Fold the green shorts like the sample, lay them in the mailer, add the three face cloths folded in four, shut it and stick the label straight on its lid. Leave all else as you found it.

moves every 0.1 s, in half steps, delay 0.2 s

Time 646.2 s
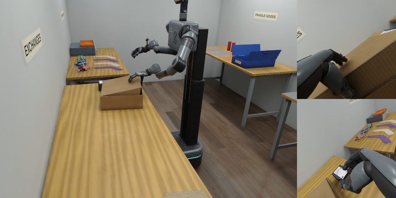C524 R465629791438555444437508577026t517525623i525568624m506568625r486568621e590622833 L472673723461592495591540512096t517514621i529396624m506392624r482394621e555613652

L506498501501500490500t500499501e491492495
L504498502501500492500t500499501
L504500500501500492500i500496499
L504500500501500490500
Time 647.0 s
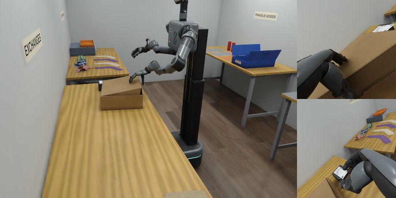C524 R465629791438555444437508577026t517525623i525568624m506568625r486568621e590623833 L474674724474596497596527512096t517513622i529393623m506391624r482393621e553611651

L504520500i500501500m500503501
L504522500
L502522500m500503501
L502520500m500503501
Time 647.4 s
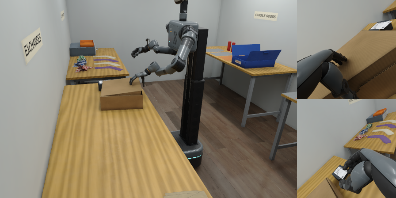C524 R465629791438555444437508577026t517525623i525568624m506568625r486568621e590623833 L475678724476597497596524512096t517513622i529393623m506392624r482393621e554612652

L502518500
L502514500m500504500e496500502
L502512500
L500510500
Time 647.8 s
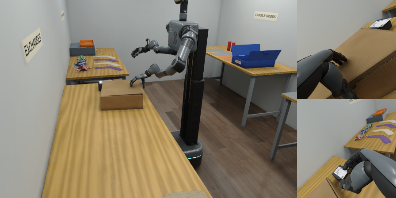C524 R465629791438555444437508577026t517525623i525568624m506568625r486568621e590623833 L476682724476597497596524512096t517513622i529393623m506392625r482393621e554613653

L500508500m500502501
L500504500m500502501
hold
hold
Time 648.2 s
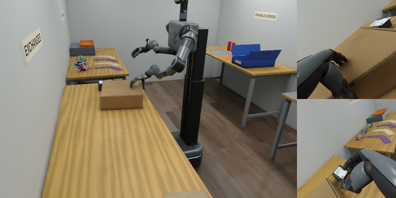C524 R465629791438555444437508577026t517525623i525568624m506568625r486568621e590623833 L475683724476597497596525512096t517513622i529393623m506394625r482393621e554614653

L500502500
hold
Lm500501501
hold
hold
Lm500501500
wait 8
Lm500500499
hold
hold
hold
Lm500500501
hold
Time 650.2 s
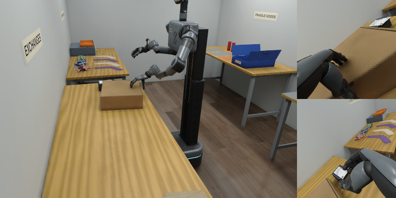C524 R465629791438555444437508577026t517525623i525568624m506568625r486568621e590623833 L476684724476597497596524512096t517513622i529393623m506393624r482393621e554614653

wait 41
Lm500500499
hold
hold
Lm500500501
Lm500500501
hold
hold
L500478500t500492502i499505502m500502500r500502500
L500456500t500487502i499513502m500507500r501507500
L500448500t500485501i498516501m500512500r501511500
L498450496t500495500m500512500r501511500e494478482
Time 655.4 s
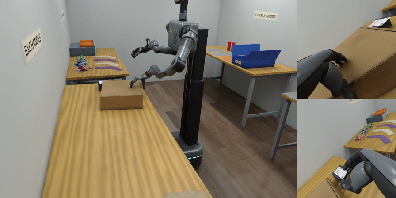C524 R465629791438555444437508577026t517525623i525568624m506568625r486568621e590623833 L476680724476597497596524512096t517509623i529396624m506394625r482395621e554612652

L492454475500508500500t500496500i500503500m500510500r501509500
L486456453500518500500i500501500m500505500r500504500
L482458439500522500500t500496500i500502500m500499500r500503500
L482458437502520500500t500493500i500504500m500499500
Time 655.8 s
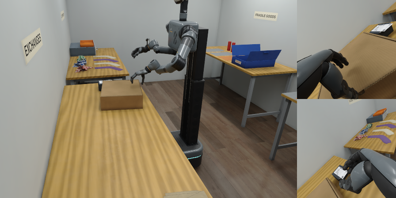C524 R465629791438555444437508577026t517525623i525568624m506568625r486568621e590622833 L474670720476597498597524508073t517498624i528410625m506408625r483408621e555604645

L482458437502520500500t499500500i500499500m500501500
L480458440500522502500t500502500i500498500e522428460
L482458441500522502500t500503500m500502500e521426466
L482458439500520500500
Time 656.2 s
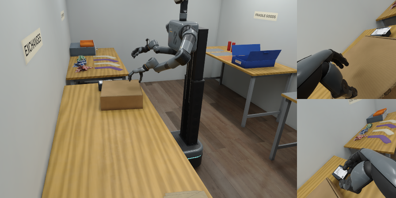C524 R465629791438555444437508577026t517525623i525568624m506568625r486568621e590623833 L470661706476597502597524492068t517494624i527411625m506409625r484410621e560589635

L482458437502520500500
L482460437502520500500
L482460439500520500500
L483462445500520502500
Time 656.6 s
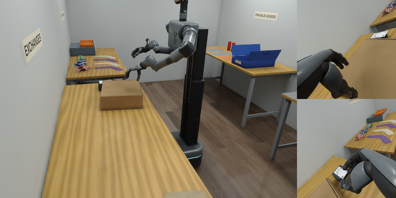C524 R465629791438555444437508577026t517525623i525568624m506568625r486568621e590623833 L466651693476597507594525477070t517496624i527410625m506410625r484410621e565575630

L489476467
L497492488
hold
hold
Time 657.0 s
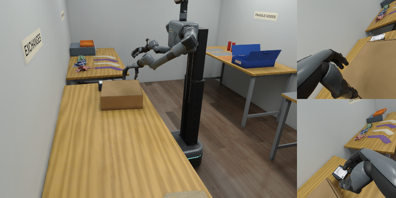C524 R465629791438555444437508577026t517525623i525568624m506568625r486568621e590623833 L463645684476597510591526466070t517496624i527410625m506410625r484410621e567568629

hold
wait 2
L500502502
hold
hold
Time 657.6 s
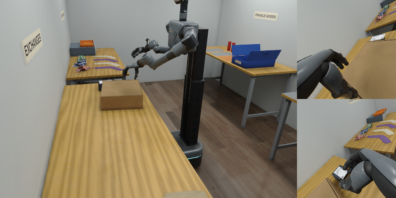C524 R465629791438555444437508577026t517525623i525568624m506568625r486568621e590623833 L463645684476597509591526467070t517496624i527410625m506410625r484410621e567568629

hold
R500500498
R497502494504498502500
R493506485508492503500e480502522
R488510475513488507500e464502540
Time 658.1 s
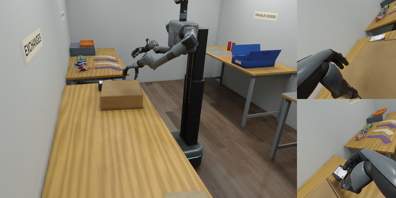C524 R465629790438556444437507577026t517525623i525568624m506568625r486568621e589623833 L463645684476597509591526467070t517496624i527410625m506410625r484410621e567568629

R483512467519484510500e450502549 L500500500
R479518464525480514500e439498556
R474522462530476517500e425492561
R471524465536474521500e414484566
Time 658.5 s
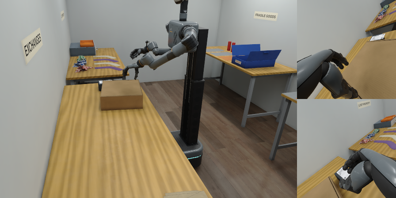C524 R461632784440559446428491569026t517525623i525568624m506568625r486568621e579623843 L463645684476597509591526467070t517496624i527410625m506410625r484410621e567568629

R467526473540474524500e404474567
R460528484543472526500e400464566
R454526498545472528500e399452562
R449522513547474528500e403440555
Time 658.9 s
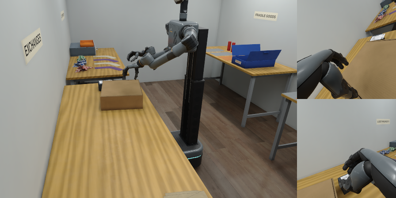C524 R453638778440564452421460546026t517525623i525568624m506568625r486568621e558618857 L463645684476597509591526467070t517496624i527410625m506410625r484410621e567568629

R442514527547478528500e408432547
R439506540547480528500e417426540
R438500548543484526500e431426533
R441492554538488523500e444432523
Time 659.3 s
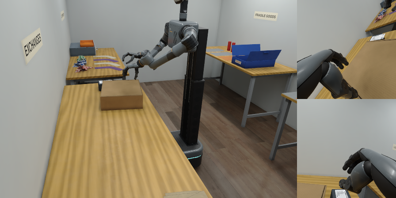C524 R440641784433565465428432512026t517525623i525568624m506568625r486568621e538604868 L463645684476597509591526467070t517496624i527410625m506410625r484410621e567568629

R447486551534490519500e457438518
R456484544527492514500e469448511
R467486535519496510500e481462508
R482492522511498507500e488480503
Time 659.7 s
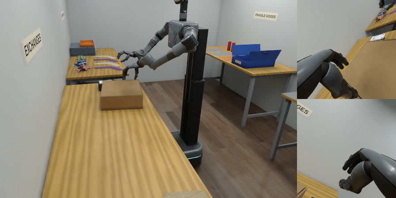C524 R428638795426563476438422488026t517525623i525568624m506568625r486568621e528590872 L463645684476597509591526467070t517496624i527410625m506410625r484410621e567568629

hold
R500498500
hold
R500498500
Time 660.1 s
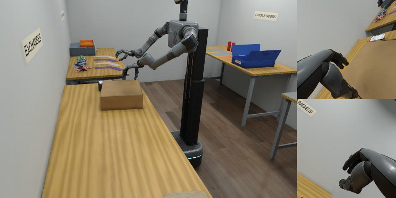C524 R426637798424561478441421483026t517525623i525568624m506568625r486568621e527587873 L463645684476597509591526467070t517496624i527410625m506410625r484410621e567568629

hold
R500500500
hold
R500504500
R500508500e500508500 L500498500e498496500
R500512500e500514500 Le498496500
R500516500e500518500 Le500500500
